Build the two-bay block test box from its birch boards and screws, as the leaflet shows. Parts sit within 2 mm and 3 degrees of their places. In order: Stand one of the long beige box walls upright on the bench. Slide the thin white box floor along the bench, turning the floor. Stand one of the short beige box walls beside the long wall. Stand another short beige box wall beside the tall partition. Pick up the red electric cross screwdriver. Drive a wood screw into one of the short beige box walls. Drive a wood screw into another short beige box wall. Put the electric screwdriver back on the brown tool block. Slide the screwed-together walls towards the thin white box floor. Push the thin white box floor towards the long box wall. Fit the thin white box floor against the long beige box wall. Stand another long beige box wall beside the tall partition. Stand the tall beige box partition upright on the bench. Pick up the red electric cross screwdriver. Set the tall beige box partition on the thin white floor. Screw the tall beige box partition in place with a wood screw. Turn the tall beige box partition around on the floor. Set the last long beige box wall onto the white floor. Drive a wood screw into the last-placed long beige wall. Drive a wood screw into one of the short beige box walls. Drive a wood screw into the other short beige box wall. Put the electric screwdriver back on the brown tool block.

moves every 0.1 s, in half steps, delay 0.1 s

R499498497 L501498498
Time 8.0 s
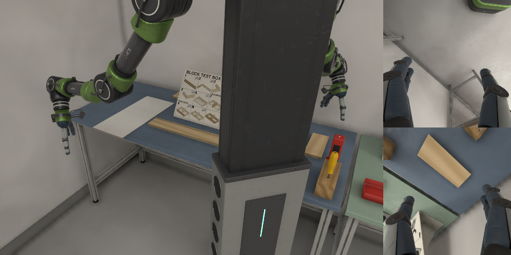C530 R675676594500600500475500597126t500425646i512574647m488574647e625593542 L370676524500600500525500403126t500575645i512426647m488426647e434600493

R501492498503500499500
R504482502507500494500
R507466503515500491500
R508448506522500486500
R511426509531500481500
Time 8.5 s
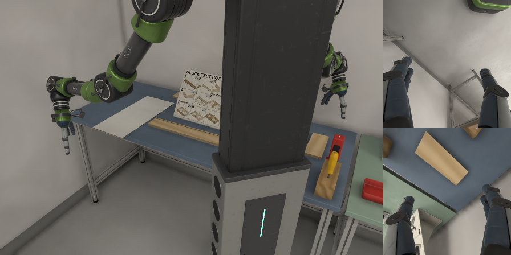C530 R676671596505600507475494597126t500425646i512574647m488574647e622599537 L370676524500600500525500403126t500575645i512426647m488426647e434600493

R512408512538500473500
R515398516544500471500
R515396516544500471500
R513408515540500474500
R512426512531500479500
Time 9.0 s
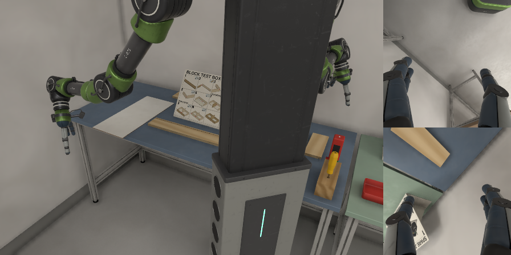C530 R679650600523590536471471591126t500425646i512574647m488574647e614609524 L370676524500600500525500403126t500575645i512426647m488426647e434600493

R509450509522500486500
hold
R503490499
hold
hold
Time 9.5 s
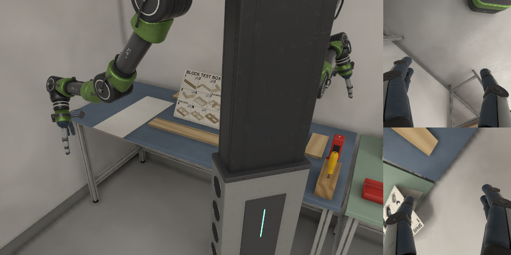C530 R680644601529585544469465588126t500425646i512574647m488574647e612610522 L370676524500600500525500403126t500575645i512426647m488426647e434600493

hold
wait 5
R502498496 B503504495
B508511487
B514519477
B519526469
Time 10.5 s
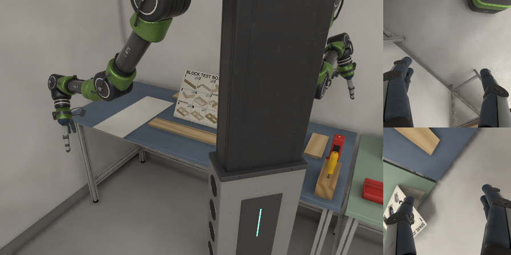C530 R682644597530585543473464589126t500425646i512574647m488574647e610610521 L368675531500600500522500402126t500575645i512426647m488426647e431599499

B524533461
B528539454
B533544448
L499500497 B536547443
B539550438
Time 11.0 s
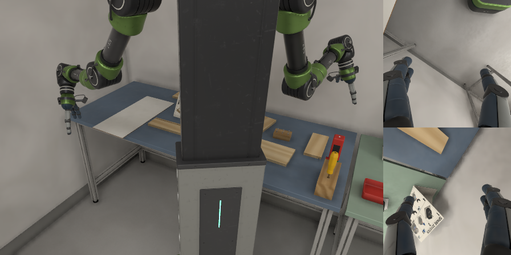C530 R680644581538585537489465593126t500425646i512574647m488574647e596610519 L359676573500600500504500400126t500575645i512426647m488426647e416599529

B541553435
B543554433
B543555433
B542554434
B541553435
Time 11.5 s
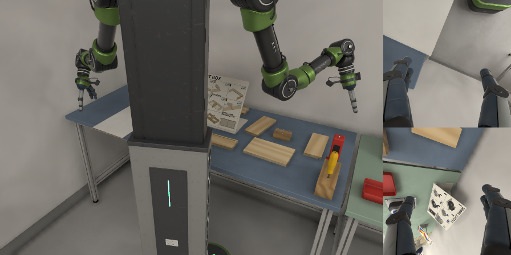C530 R674644560546585526512465593126t500425646i512574647m488574647e578610520 L361676631500600500479500402126t500575645i512426647m488426647e405599574

B539550438
B536547442
B533543448
B529538454
B524532461
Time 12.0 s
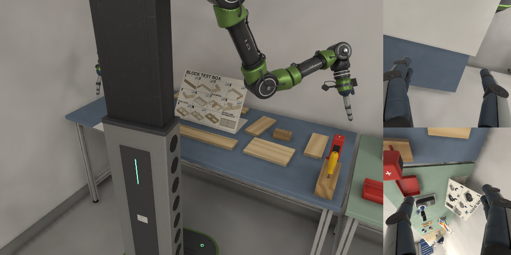C530 R665644544550585516531465588126t500425646i512574647m488574647e563610524 L374676678500600500459500409126t500575645i512426647m488426647e406600613

B518526469
B513519477
B508512486
hold
hold
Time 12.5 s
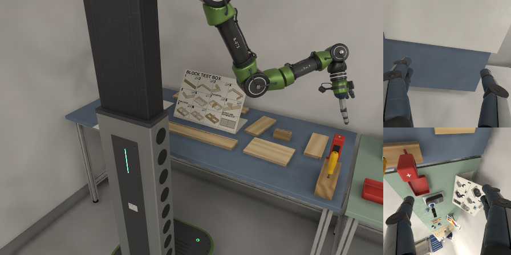C530 R661644538551585512538465586126t500425646i512574647m488574647e557610526 L381676694500600500452500412126t500575645i512426647m488426647e408600627

R499502497500498500500t500501500i500499500m500499500 L505496494500502500500t500499500i500501500m500501500
R484506506498492499500t500509500i500491500m500491500 L518496490502510501500t500491500i500509500m500509500
R463512518496482498500t500512500i500488500m500488500 L535496485504520500500t500488500i500512500m500512500
R438520531492470499500i500493500m500493500 L559494476507534499500t500489500i500511500m500511500
R418528540488460497500t500511502i500492501m500492501 L581492466509548500500t500489500i500511500m500511500
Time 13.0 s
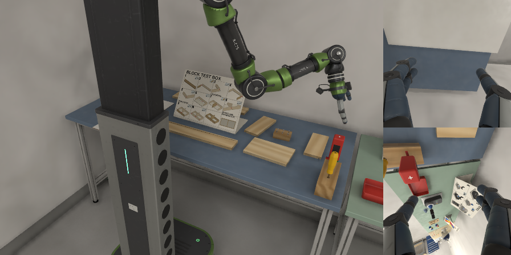C530 R656646540551585515530466589110t500436646i512563647m488563647e552613526 L387675691500600502444502417109t500564646i512438647m488438647e411604621

R402536548486450496500t500502500i500498500m500498500 L602490454509560500500t500489500i500511500m500511500
R391540552485444495500t500511501i500491501m500491501 L617486445511568500500t500489500i500511500m500511500
R383542555484440497500t500526500i500481501m500481501 L625486442511574500500t500489500i500511500m500511500
R382542558484440497500t500503500i500498500m500498500 L629486442511576500500t500489500i500511500m500511500
R382542558485440495500t500488498i500508498m500508498 L630488445510576502500t500489500i500511500m500511500
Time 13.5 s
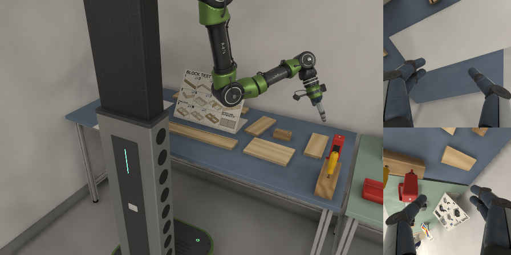C530 R633654552544586525490477597076t500456648i512549648m488549648e529619522 L412673681502600509411506455075t500547646i512454647m488454647e421616598

R381544560485440495500i500512498m500512498 L628486446509574504500t500489500i500511500m500511500
R381544560485440495500 L620488449509570504500t500489500i500512500m500512500
R381542560484438497500 L607488452508564506500t500496500i500503500m500503500
R382542558484438497500 L588490461506552505500t500488497i500509498m500509498
R382542558484438497500 L566492470505538502500t500496500i500504500m500504500
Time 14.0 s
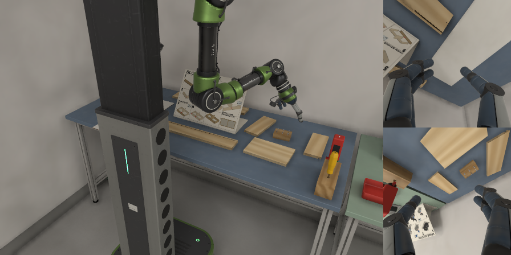C530 R607664566534589531447490584104t500439645i512560647m488560647e510620512 L437670671503599514400503505049t500533645i512467647m488467647e424619581

R383542559485440495500 L539496482504522502500t500488497i500509498m500509498
R383544561486440496500 L519498491t500475492i500520495m500520495
R381544560486440498500 Lt500495499i500504499m500504499
R381544560486438498500 Lt500510503i500495502m500495502
R383542561484438497500 L498500499499500497500i500490503m500490503
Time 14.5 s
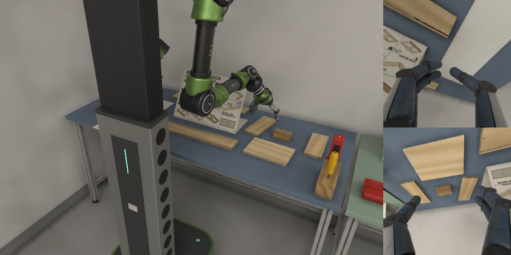C530 R581673579522592533415501553105t500439645i512560647m488560647e505618499 L442670669504599515401502514025t500520643i512478645m488478645e424619579

R383542561484438497500
R382542563486438498500
R380544562486440498500 L499498497
R382544563486440498500
R382544563484440497500
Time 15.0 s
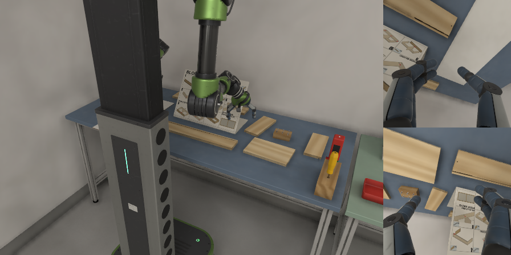C530 R555683593511595528401509510105t500439645i512560647m488560647e512617496 L442670669505599514401503514040t500529645i512472646m488472646e424619579

R382542563483438499500
R382542563483438499500
R381542565485440500500
R381542565486440498500
R381542565486440498500
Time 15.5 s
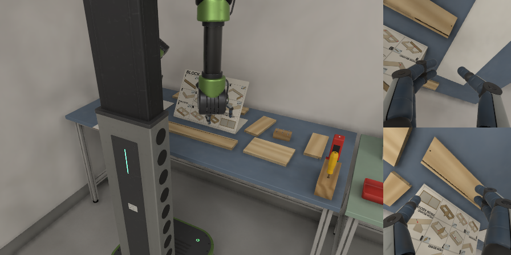C530 R530693606503598519407510464105t500439645i512560647m488560647e518619506 L442670669505599514401503514040t500529645i512472646m488472646e424619579

R379542564483440499500
R379542564483440499500
R381540565483440499500
R389538562486442498500
R398534555486448498500
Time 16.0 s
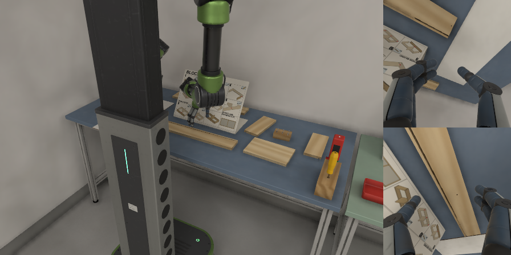C530 R504702620500600506433505426105t500439645i512560647m488560647e515620524 L442670669505599514401503514040t500529645i512472646m488472646e424619578

R417528544489458500500
R437520533491470500500
R463510518496482500500
hold
hold
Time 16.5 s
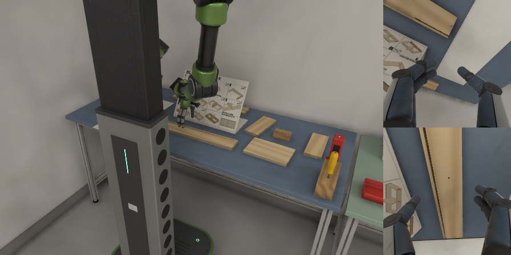C530 R491707626501600500451500413105t500439645i512560647m488560647e510618536 L442670669505599514401503514040t500529645i512472646m488472646e424619578

hold
hold
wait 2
R502500501 L501498498
hold
hold
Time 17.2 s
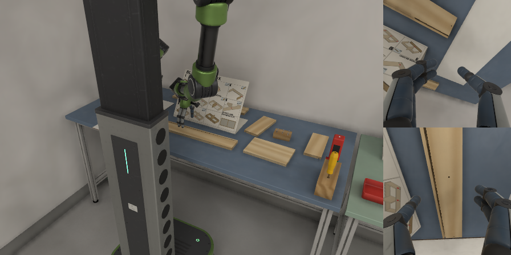C530 R491707627500600500451500413105t500439645i512560647m488560647e510618536 L442670669505599514401503514040t500529645i512472646m488472646e424619578

R501498498
hold
L501498498
hold
R499506497
R499520497
R497536497
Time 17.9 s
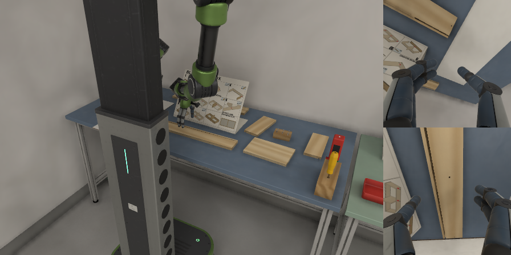C530 R491708627500600500451500413105t500439645i512560647m488560647e510618537 L442670669505599514401503514040t500529645i512472646m488472646e424619579

R498550495
R497556497499498502500
R496556498
R499550497
R499538497
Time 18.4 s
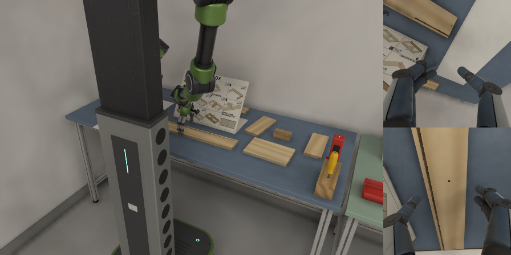C530 R491719626500600500452499412105t500439645i512560647m488560647e507616544 L442670669505599514401503514040t500529645i512472646m488472646e424619579

R500526496
R502516496
R501508498
hold
hold
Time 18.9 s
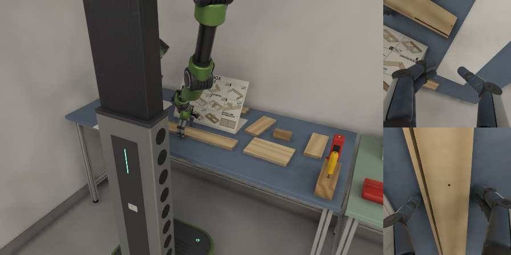C530 R491723626500600500452500412105t500439645i512560647m488560647e506614547 L442670669505599514401503514040t500529645i512472646m488472646e424619579

hold
Rt500504500i500496500m500496500
Rt500505500i500495500m500495500
Rt500505500i500495500m500495500
Rt500505500i500495500m500495500
Rt500505500i500495500m500495500
Rt500505500i500494500m500494500
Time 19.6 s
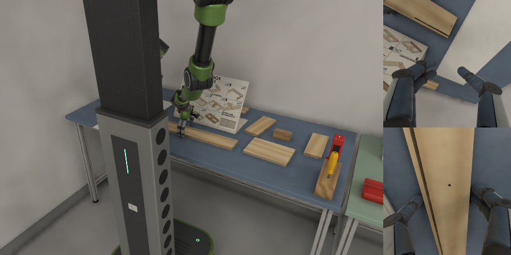C530 R491723626500600500452499412092t500445645i512554646m488554646e506614547 L442670669505599514401503514040t500529645i512472646m488472646e424619579

Rt500505500i500494500m500494500
Rt500505500i500494500m500494500
Rt500500501i500494500m500494500
R499500497t500499500i500499500m500499500
Rt500519499i500487500m500487500
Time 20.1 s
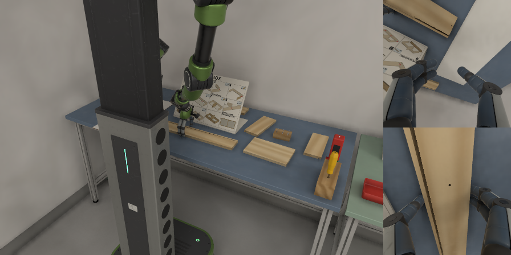C530 R491723626500600500452500412083t500448646i512548646m488548646e506614547 L442670669505599514401503514040t500529645i512472646m488472646e424619579

Rt500538493i500474497m500474497
R501498498t500550485i500462493m500462493
R501490498t500547486
R501476498t500547486i500459492m500459492
R500456500
